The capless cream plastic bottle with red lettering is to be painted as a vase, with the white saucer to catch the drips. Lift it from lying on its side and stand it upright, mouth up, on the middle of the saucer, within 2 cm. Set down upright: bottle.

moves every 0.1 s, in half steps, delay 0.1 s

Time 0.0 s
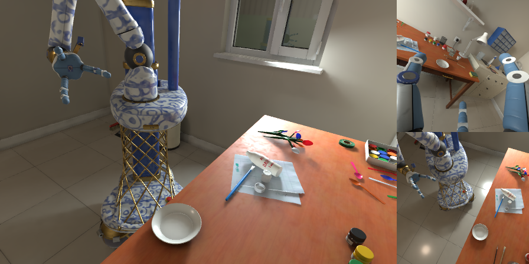C527 R417544409564507423424495436142t500418647i571541647m429541647e405465469

hold
Re496500513
Re490502531
Re484504543
Re483506550
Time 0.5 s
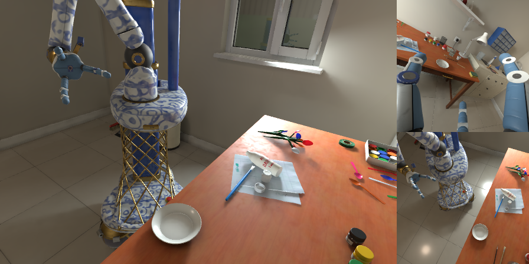C527 R417544409564507423424495436142t500418647i571541647m429541647e404465472

Re480508553
Re481510556
Re481514559
Re479520563
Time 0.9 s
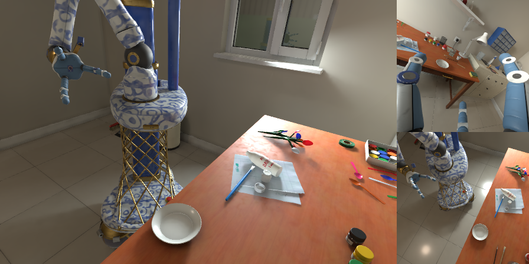C527 R417544409564507424424495436142t500418647i571541647m429541647e400467483

Re477524569
Re474530574
Re473538576
Re473548579
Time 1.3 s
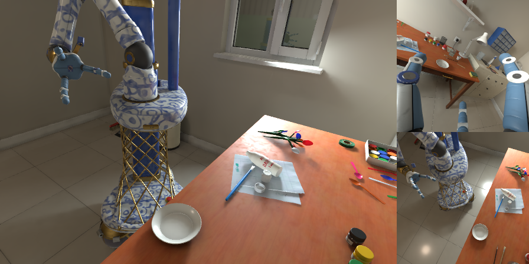C527 R417544409564507424424495436142t500418647i571541647m429541647e395472498

Re473558582
Re473566582
R500500500e474572574
Re475578570
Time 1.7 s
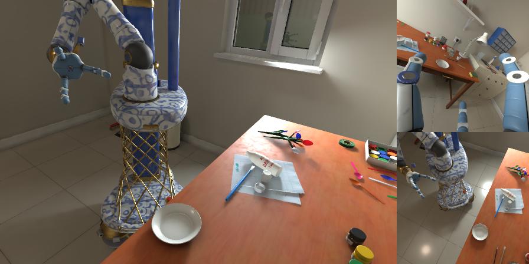C527 R417544409564507424424495435142t500418647i571541647m429541647e390483515

R502504486501500501500t500505500i495497500m505497500e474560539
R509510462504500507500t500511500i491495500m509495500e470532494
R522518433507500512500t500511500i490494500m510494500
R535524415509500517500t500509500i491495500m509495500
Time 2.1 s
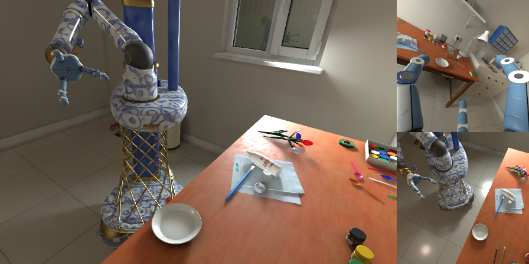C527 R418546404564510424424494435131t500426647i564537647m436537647e384496522

R547526407511500521500t500507500i491495500m509495500
R555528406511500521500t500505500i491495500m509495500e450518407
R565528413511500521500t500505500i491495500m509495500e453526404
R574526418509498520500t500506500i491495500m509495500
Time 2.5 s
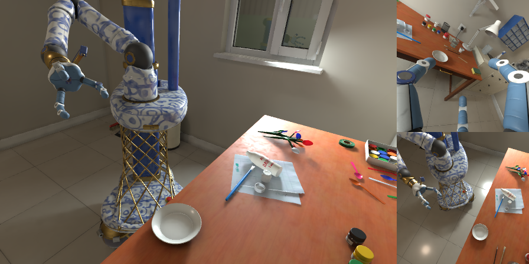C527 R428552385562524426426488434108t500436647i552530647m448530647e373498505

R580526427509498520500t500508500i491494500m509495500
R587526434509498520500t500508500i490494500m510494500
R594526443508498518500t500508500i496498500m504498500
R602524453508498515500t500508500i496498500m504498500
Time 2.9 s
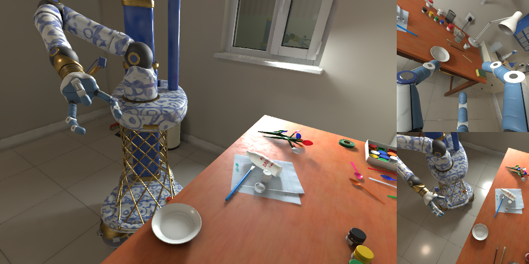C527 R445557370560537429429482431085t500445647i541524647m459524647e365506482

R606524463508498515500t500508500i497498500m503498500
R608524472506496517500t500499500i499500500m501499500
R611522481505496515500t500507499i488493498m512493498e534532373
R613522491505496515500t500503500i499499500m501499500e548524375
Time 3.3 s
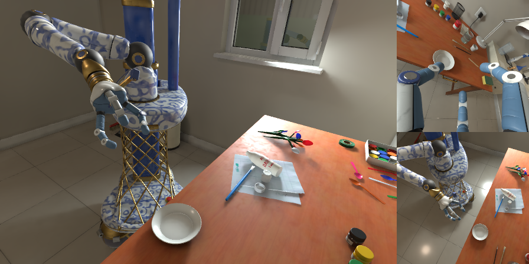C527 R467562363557547432433478429077t500451647i539523647m461522647e365516456

R612522501503496514500t500505500i501500500
R612520509503496511500m496502500
R610520518503496511500e580502400
R608518528503496511500e586500408
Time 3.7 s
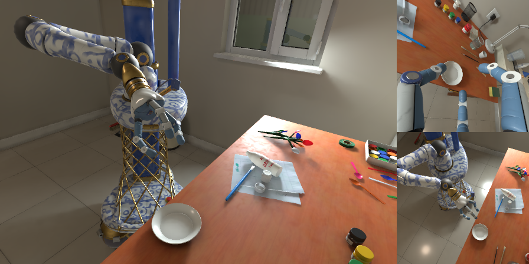C527 R490567363554553435437474426070t500456647i537521647m463521647e377520431

R607518535502496510500e593500415
R603518542502496510500e598498425
R598518548500496508500e603500434
R595516556500494508500e604496444
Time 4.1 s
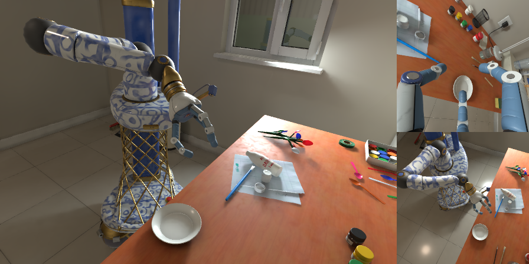C527 R512571371552558437442470424071t500457647i537521647m462521646e397520413

R590516562500494508500e609496454
R587516568500496508500e612498460
R582516574499496507500e614500469
R579516580499496507500e615502476
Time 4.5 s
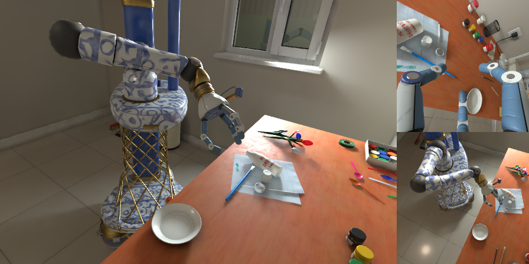C527 R531575384550561439446467423071t500457647i538521647m462521646e419519402

R572516584497494506500e614502486
R566516587497494506500e613504494
R557516586499496504500e608506502
R549514582499496504500e599506508
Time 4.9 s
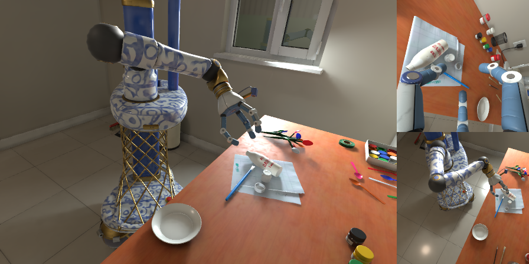C527 R546578402550562440451463421071t500457647i538521647m462521646e444520398

R536510567e578506510
R523506549500498503500e554504510
R514506532
R508502518
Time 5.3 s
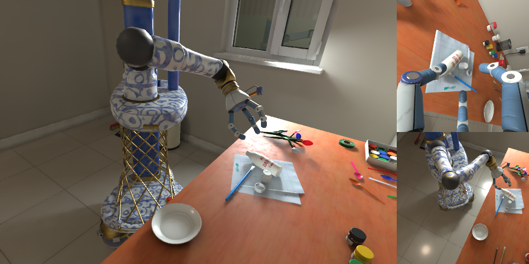C527 R553581415549563440453461421071t500457647i538521647m462521646e461521400

hold
R500500503
hold
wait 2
R507514490499498501500
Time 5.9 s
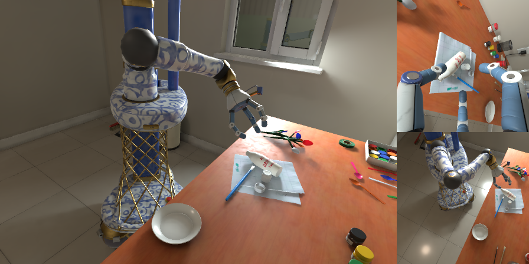C527 R553581416549563440453462421071t500457647i538521647m462521646e464521401

R515532481
R520548472
R524556468499498499500e505538494
R527560465e505542494
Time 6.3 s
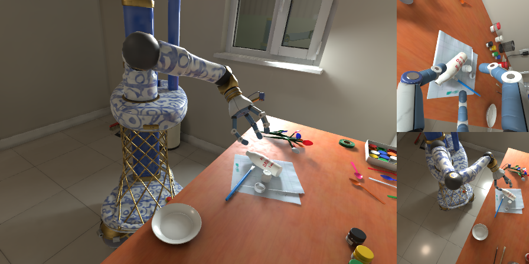C527 R556587413549563440454461421071t500457647i538521647m462521646e465524400

R529560467e513542498
R523550472e511534500
R518538478t500503500i497499500m502499500e504526498
R511526486t500506500i495498500m504498500
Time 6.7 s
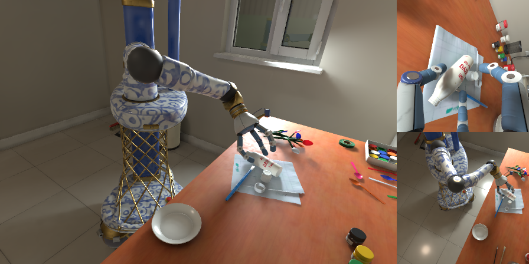C527 R562599406550563440454460421071t500457647i538521647m462521646e467532400

R510516490m504498500
R504508496t500502500i498499500m502499500
Rt500505499i494496499m506497499
Rt500501500i499499500m502499500
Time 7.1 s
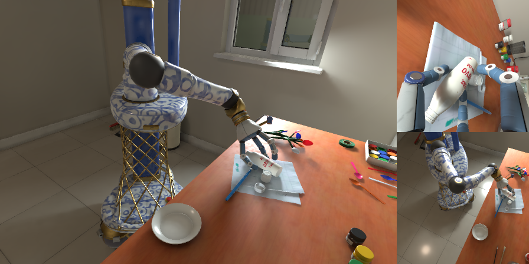C527 R564603404550563440454461420062t500462647i533520647m466520646e468535400

hold
Rt500498500
hold
hold
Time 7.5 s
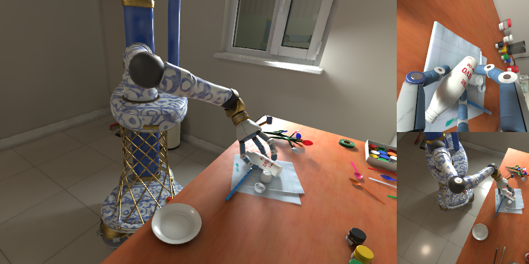C527 R564603404550563440454461420058t500463647i532519647m468519646e468535400

hold
hold
hold
hold
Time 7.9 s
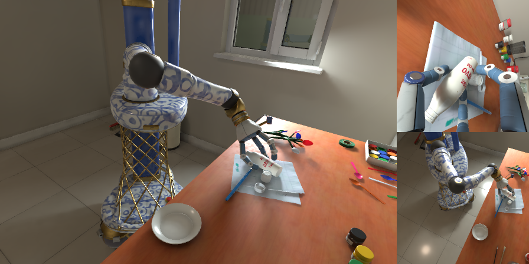C527 R564603404550563440454461420059t500462647i532519647m468519646e468535400

Rt500502500i498499500m501499500
Rt500505500i496497500m504498500
Rt500505500i496497500
Rt500505500i496497500m504498500
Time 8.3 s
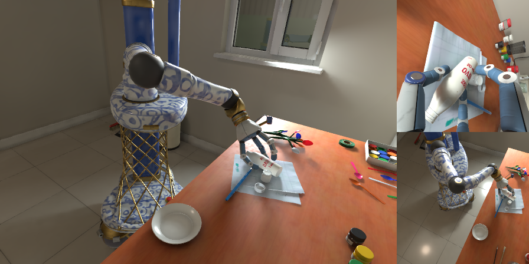C527 R564603404550563440454461420055t500464647i530518647m469518646e468535400

Rt500505500i495498500m504498500
Rt500505500i495498500m504498500
Rt500500499i495498500m499500500
Rt500499500i496497500
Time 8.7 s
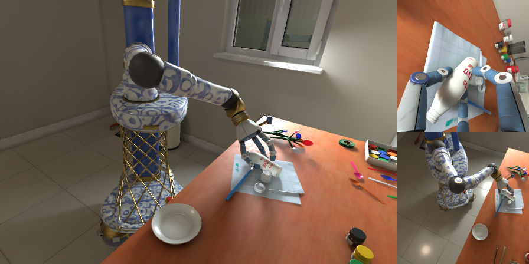C527 R564603404550563440454461420045t500470647i525515647m473517647e468535400

Ri496497500
Ri496497500
Ri495497500
Rt500501500i499500500
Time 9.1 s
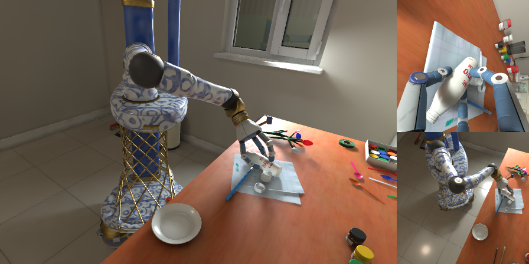C527 R564603404550563440454461420043t500469647i520512647m471517647e468535400

Rt500505499i495498498m505497499
Ri495497497
Rt500505498i495497497m506496498
R500492500i495497498
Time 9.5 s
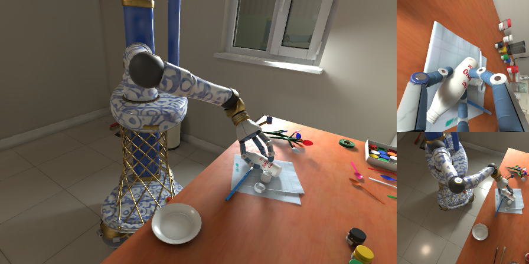C527 R564603404550563440454461420040t500470647i519511647m472516647e468535400

R500484500t500504499
R500468500m505497499
R500452500i497498499
R500444500e493468502
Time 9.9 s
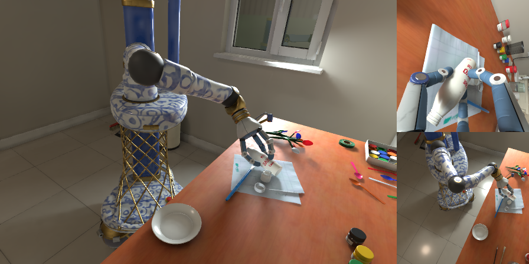C527 R564600404550563440454461420038t500470646i517510646m473516646e467532400

R500442500e489470500
R501450499e489474500
R501462499
R500478500i498499500m503496499
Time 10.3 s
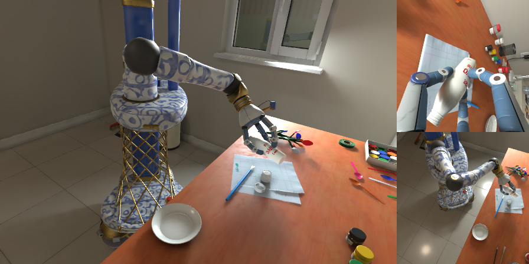C527 R564588404550563440454461420038t500471647i517510646m473516646e465526400

hold
R500498500i498499499
hold
hold
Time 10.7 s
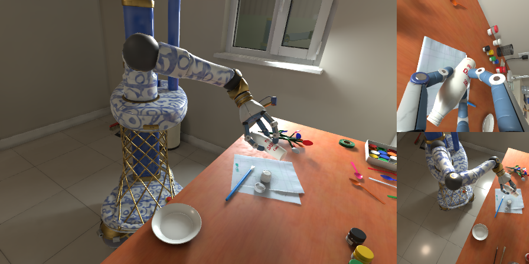C527 R564585404550563440454461420038t500471647i517510647m473516646e465524400

hold
hold
hold
hold
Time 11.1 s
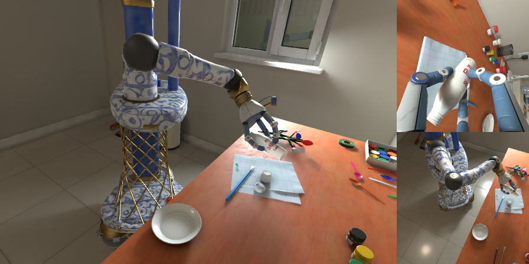C527 R564585404550563440454461420038t500471647i517510646m473516647e465524400

Re504474507
Re515432522
Re525404537
Re528396549
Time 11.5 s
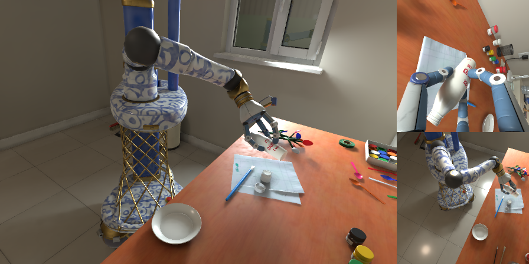C527 R564586404550562440454460420038t500471647i517510646m473516647e466518402

R500496500e530400558
R500496500m504495498e532406565
Re535420568
Re535430571
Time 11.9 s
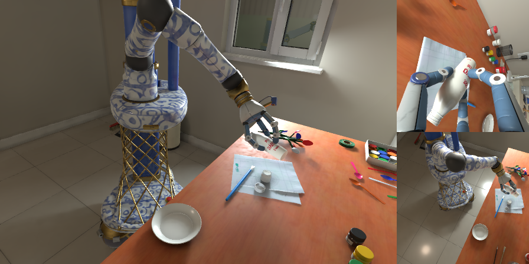C527 R564586404550562440454460420038t500470647i517510646m473516646e473497414

R500498500e535440574
Re535448574
Re533458573
R500498500e533464570
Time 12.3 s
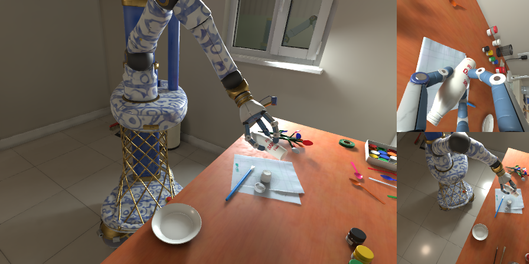C527 R564586404550562440454461420038t500470647i517510646m473515646e481485429

Re533470570
Re530478567
R500498500e529484566
Re528488564
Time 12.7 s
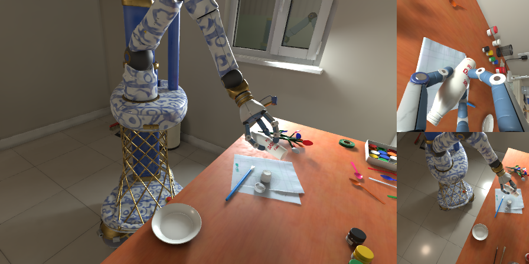C527 R564586404550563440454461420038t500470647i517510646m473515646e488478443

R499496499496496504500e527490561
R497490497488490516500e519492553
R491484495480484528500e511492544
R483484486473478538500
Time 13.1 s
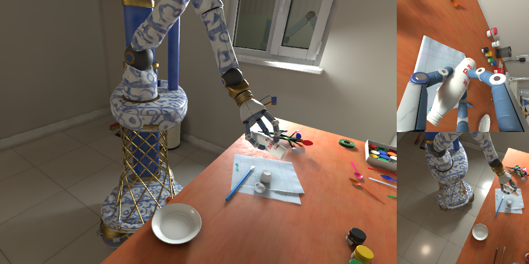C527 R564585403549563440459456420038t500470647i517510646m473515646e492476455

R471482475469474545500
R462484464469474548500
R452486458473474549500
R445488451475472550500
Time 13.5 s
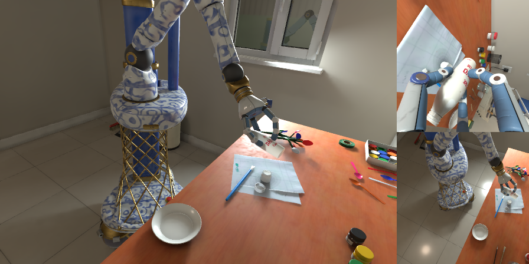C527 R558581398542563435490432427038t500470647i517510646m473515646e493474462

R437490444478472550500
R432494439480472550500
R426496436483470553500
R421498432485470554500
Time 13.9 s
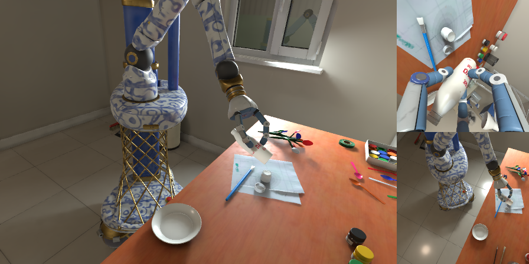C527 R545579387532566432530425441038t500470647i517510646m473515646e491472463

R421500429486470553500
R420504428489468553500
R418506429493468551500
R420508430496468551500
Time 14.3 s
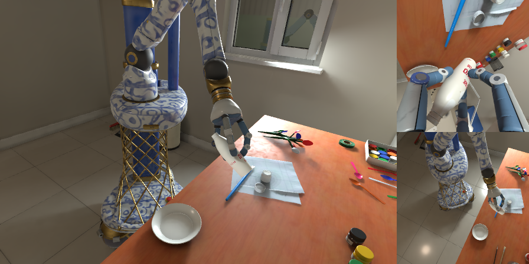C527 R528580372522570432569439461038t500470647i517510646m473515646e491473460

R421510429497466552500
R426512433500464552500
R430514437503464549500
R437516444504464548500
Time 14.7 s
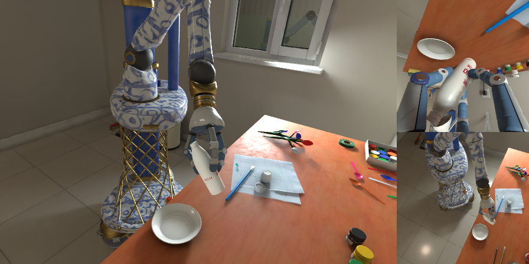C527 R512582358512575435594470483038t500470647i517510646m473515646e490476452

R446518452509462546500
R452520458511460546500
R464520466511460541500
R477520478511464535500
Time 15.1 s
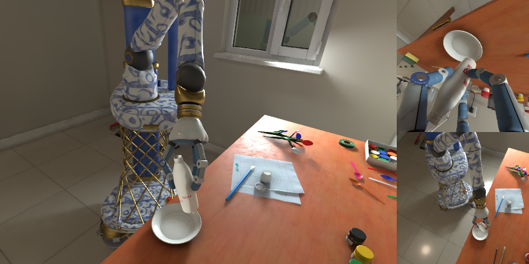C527 R500586347503581442599504510038t500470647i517510646m473515646e487479441

R487518488509472528500
R494514495509478520500
R497508497506486511500
R497502500503494506500
